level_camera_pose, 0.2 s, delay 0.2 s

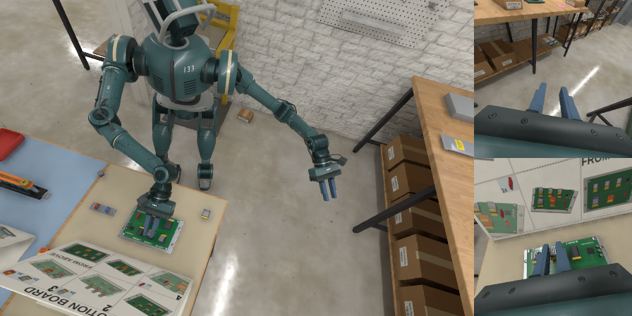R -188 824 221, -22 65 -72, -96 -2 27, 13. L 457 767 363, 31 55 -78, -93 -1 -38, 27. Base. Camera 888, 11 83 55, 99 -13 0
R453706305478565428404498527013 L614692341531555422407499462027 B500500500

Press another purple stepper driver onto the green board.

R452708305479566428404498527000
